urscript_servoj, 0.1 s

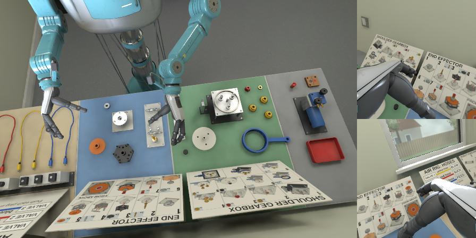R joints 2 9 -4 110 5 -42 72, 533 -207 1095, 62 60 -51, 72 -69 6, 96, tips 15 -12 123, 21 106 124, 4 106 125. L joints 35 23 -49 83 -3 -41 117, 616 102 1062, 50 -65 -57, -79 -61 0, 96, tips 15 12 123, 21 -106 124, 4 -106 125. Torso joints 502. Base. Camera 817 157 1734, -33 1 -94, 17 98 -5
servoj([0.0420, 0.1537, -0.0630, 1.9173, 0.0921, -0.7275, 1.2521]) # right
rq_move(0) # right
set_thumb([0.015, -0.012, 0.123]) # right
set_index([0.021, 0.106, 0.124]) # right
set_middle([0.004, 0.106, 0.125]) # right
servoj([0.6194, 0.3970, -0.8550, 1.4405, -0.0583, -0.7072, 2.0408]) # left
rq_move(0) # left
set_thumb([0.015, 0.012, 0.123]) # left
set_index([0.021, -0.106, 0.124]) # left
set_middle([0.004, -0.106, 0.125]) # left
set_torso([0.502])
set_base([0.000, 0.000, 0.0000])

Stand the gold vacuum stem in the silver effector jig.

servoj([0.1746, 0.1271, -0.2087, 1.7716, -0.0853, -0.7605, 1.4299]) # right
servoj([0.6202, 0.3981, -0.8551, 1.4415, -0.0561, -0.7073, 2.0399]) # left
